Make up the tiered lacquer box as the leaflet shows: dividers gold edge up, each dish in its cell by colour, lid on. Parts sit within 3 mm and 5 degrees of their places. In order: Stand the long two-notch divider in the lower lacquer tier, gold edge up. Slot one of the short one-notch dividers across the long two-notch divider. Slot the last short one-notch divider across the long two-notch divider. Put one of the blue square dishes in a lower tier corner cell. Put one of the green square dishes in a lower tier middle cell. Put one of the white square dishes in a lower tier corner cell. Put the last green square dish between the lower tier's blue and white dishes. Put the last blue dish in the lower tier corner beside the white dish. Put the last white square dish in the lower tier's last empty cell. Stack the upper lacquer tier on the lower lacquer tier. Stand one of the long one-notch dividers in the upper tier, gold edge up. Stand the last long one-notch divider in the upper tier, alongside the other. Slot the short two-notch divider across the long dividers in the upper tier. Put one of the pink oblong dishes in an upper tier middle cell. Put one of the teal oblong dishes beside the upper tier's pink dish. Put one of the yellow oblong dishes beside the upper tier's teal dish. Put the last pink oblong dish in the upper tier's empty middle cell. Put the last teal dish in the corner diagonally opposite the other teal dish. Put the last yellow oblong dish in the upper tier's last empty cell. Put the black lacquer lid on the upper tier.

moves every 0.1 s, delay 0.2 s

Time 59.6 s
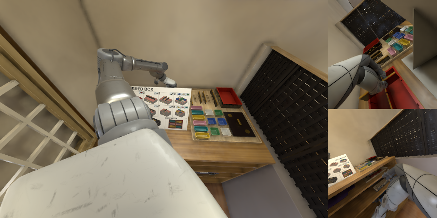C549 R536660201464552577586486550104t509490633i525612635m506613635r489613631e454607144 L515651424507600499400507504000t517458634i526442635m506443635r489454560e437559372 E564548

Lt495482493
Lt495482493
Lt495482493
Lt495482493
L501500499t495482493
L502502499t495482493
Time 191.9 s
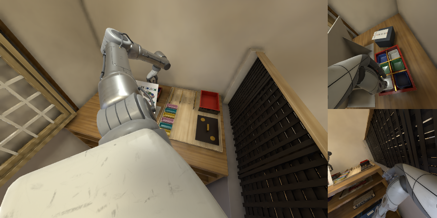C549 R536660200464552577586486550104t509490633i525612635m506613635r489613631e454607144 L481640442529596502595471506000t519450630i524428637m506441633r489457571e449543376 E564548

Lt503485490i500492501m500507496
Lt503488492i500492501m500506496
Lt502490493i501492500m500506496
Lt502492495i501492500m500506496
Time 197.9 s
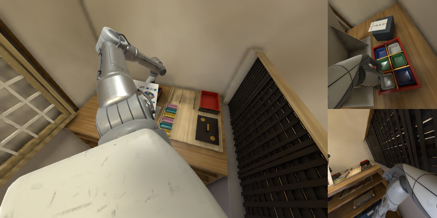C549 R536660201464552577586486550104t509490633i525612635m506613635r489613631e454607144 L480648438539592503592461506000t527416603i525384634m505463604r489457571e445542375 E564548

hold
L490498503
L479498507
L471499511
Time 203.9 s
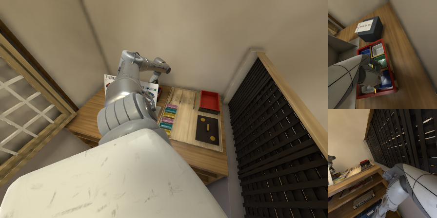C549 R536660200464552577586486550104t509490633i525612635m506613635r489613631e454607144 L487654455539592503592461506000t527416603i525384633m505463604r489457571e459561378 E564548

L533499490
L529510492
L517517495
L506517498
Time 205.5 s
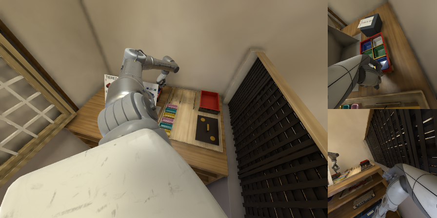C549 R536660200464552577586486550104t509490633i525612635m506613635r489613631e454607144 L502649451539592503592461506000t527416603i525384633m505463604r489457571e462560380 E564548

L484481482
L483487479
L489493486
L496497494
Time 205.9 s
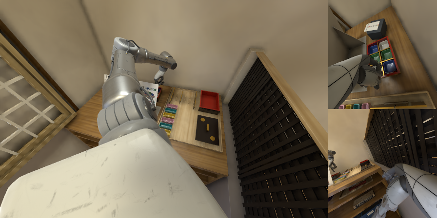C549 R536660200464552577586486550104t509490633i525612635m506613635r489613631e454607144 L496641444539592504592461506000t527416603i525384633m505463604r489457571e453548378 E564548

L500499499
hold
hold
hold
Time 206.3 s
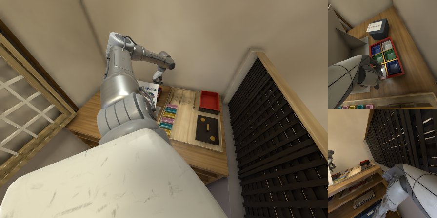C549 R536660200464552577586486550104t509490633i525612635m506613635r489613631e454607144 L495641443539592503592461506000t527416603i525384633m505463604r489457571e451546377 E564548

L506505506
L512513514
L515517517
L515518517
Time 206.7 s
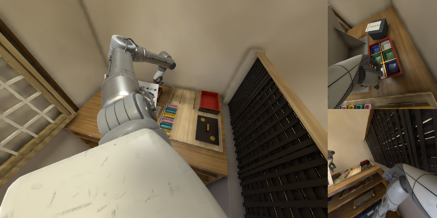C549 R536660201464552577586486550104t509490633i525612635m506613635r489613631e454607144 L498643446539592503592461506000t527416603i525384633m505463604r489457571e455552379 E564548

L509520510
L503523502
L499522498
L499519498e507512500
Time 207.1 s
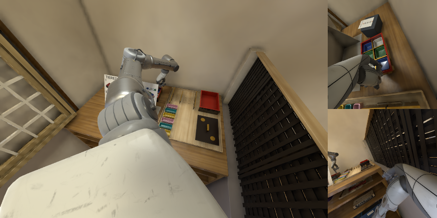C549 R536660200464552577586486550104t509490633i525612635m506613635r489613631e453607144 L501653451539592502592461506000t527416603i525384633m505463604r489457571e463563379 E564548

L502511498e506506500
L505503498
L504499498
hold
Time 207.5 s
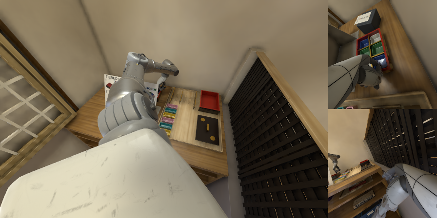C549 R536660200464552577586486550104t509490633i525612635m506613635r489613631e454607144 L503658450539592503592461506000t527416603i525384633m505463604r489457571e465566379 E564548

L499498499i500501501
L497496499i500502501
L497489499
L496482500
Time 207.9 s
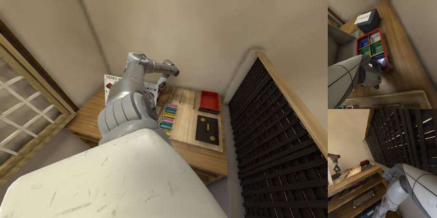C549 R536660200464552577586486550104t509490633i525612635m506613635r489613631e454607144 L502658450539592503592461506000t527416603i525385634m505463604r489457571e465566379 E564548

L487481502i500499500
L476484504
L469492506
L468498507
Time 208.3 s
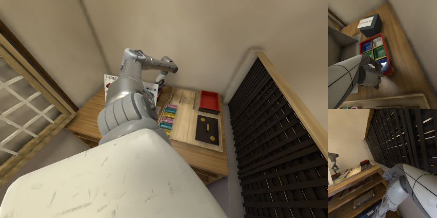C549 R536660200464552577586486550104t509490633i525612635m506613635r489613631e453607144 L497651452539592503592461506000t527416603i525385634m505463604r489457571e461561379 E564548

L474507506
L482512504
L491515501
L498514499
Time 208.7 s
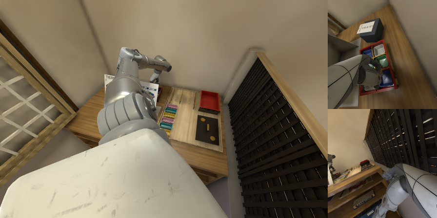C549 R536660200464552577586486550104t509490633i525612635m506613635r489613631e454607144 L486654455539592503592461506000t527416603i525386634m505463604r489457571e459562379 E564548

L503508498
L505502497
hold
Li500497499
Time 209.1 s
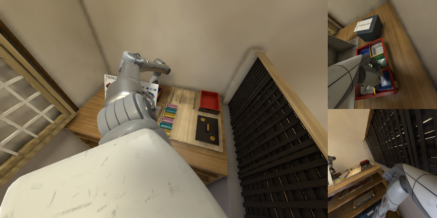C549 R536660200464552577586486550104t509490633i525612635m506613635r489613631e454607144 L486658455539592503592461506000t527416603i525385634m505463604r489457571e460565378 E564548

hold
L499497500
L498489500i499500500
L499481499i500501501
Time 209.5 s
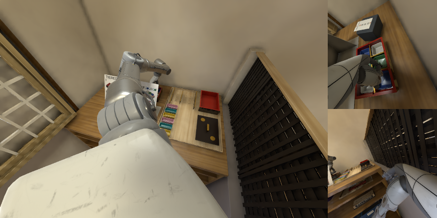C549 R536660200464552577586486550104t509490633i525612635m506613635r489613631e454607144 L486658455539592503592461506000t527416603i525383633m505463604r489457571e460565378 E564548

L499476498
L499475498
L500484498i500501501
L500494499i500502501
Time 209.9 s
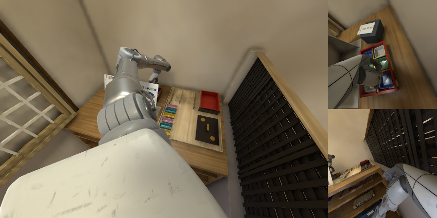C549 R536660200464552577586486550104t509490633i525612635m506613635r489613631e454607144 L486649455539592503592461506000t527416603i525384633m505463604r489457571e457558378 E564548

Li500501501
Li500499500
L499499498
L491498495
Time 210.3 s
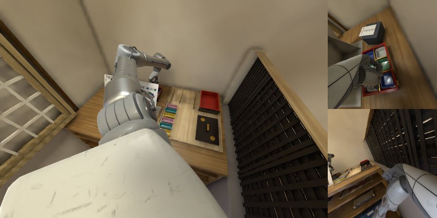C549 R536660200464552577586486550104t509490633i525612635m506613635r489613631e454607144 L486648455539592503592461506000t527416603i525386634m505463604r489457571e457558378 E564548

L481498491
L473498488
L469499487
L467499487
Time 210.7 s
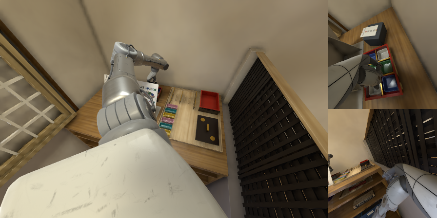C549 R536660200464552577586486550104t509490633i525612635m506613635r489613631e454607144 L478648452539592503592461506000t527416603i525384634m505463604r489457571e451553377 E564548

L468499487
L472498488
L477500490
L486510493
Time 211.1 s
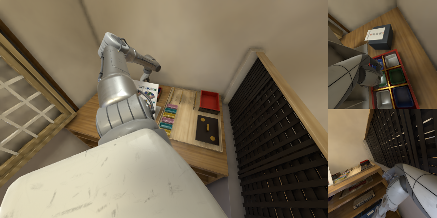C549 R536660200464552577586486550104t509490633i525612635m506613635r489613631e454607144 L465648447539592503592461506000t527416603i525384634m505463604r489457571e444544374 E564548

L495520497
L500523500e505520503
L501520500
L502510501
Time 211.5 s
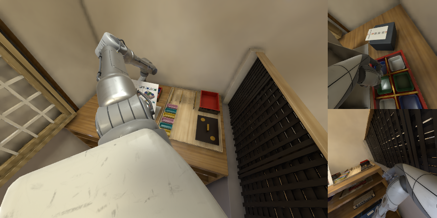C549 R536660201464552577586486550104t509490633i525612635m506613635r489613631e454607144 L461654446539592503592461506000t527416603i525384634m505463604r489457571e443546374 E564548

L502502503
hold
L500499501
L500499499
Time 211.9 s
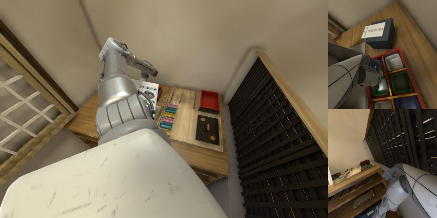C549 R536659200464552577586486550104t509490633i525612635m506613635r489613631e454607144 L462658447539592503592461506000t527416603i525384634m505463604r489457571e445551375 E564548

L500497497
L500490497
L500481498
L500475499
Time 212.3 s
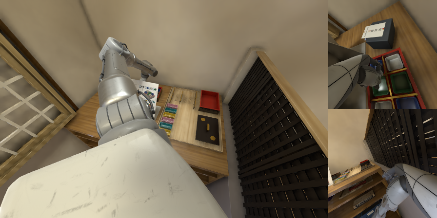C549 R536659200464552577586486550104t509490633i525612635m506613635r489613631e454607144 L462656447539592503592461506000t527416603i525384634m505463604r489457571e445549375 E564548

L499474497
L495474493
L490476487
L485481482
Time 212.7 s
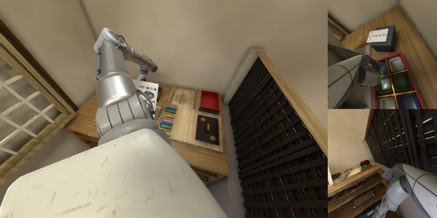C549 R536659200464552577586486550104t509490633i525612635m506613635r489613631e454607144 L461646446539592503592461506000t527416603i525384634m505463604r489457571e443539373 E564548

L483486480
L489492486
hold
hold
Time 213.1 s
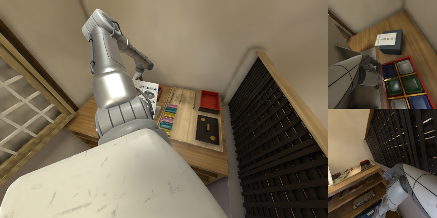C549 R536659201464552577586486550104t509490633i525612635m506613635r489613631e454607144 L455640439539592504592461506000t527416603i525384634m505463604r489457571e442527371 E564548

hold
hold
hold
L504505503
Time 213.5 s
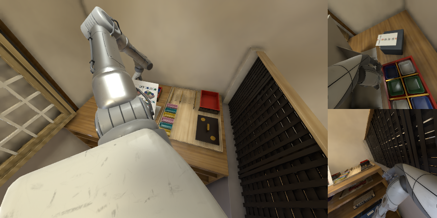C549 R536659200464552577586486550104t509490633i525612635m506613635r489613631e454607144 L455640439539592503592461506000t527416603i525384634m505463604r489457571e442527370 E564548

L507511508
L509515511
L509517511
L506520506
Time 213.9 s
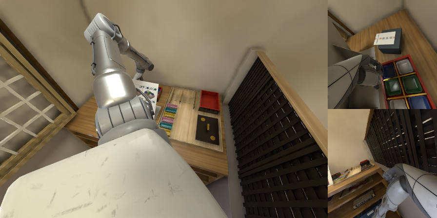C549 R536659201464552577586486550104t509490633i525612635m506613635r489613631e454607144 L457644442539592503592461506000t527416603i525384634m505463604r489457571e442534372 E564548

L502522500
L500522498
L499519499
L498511500
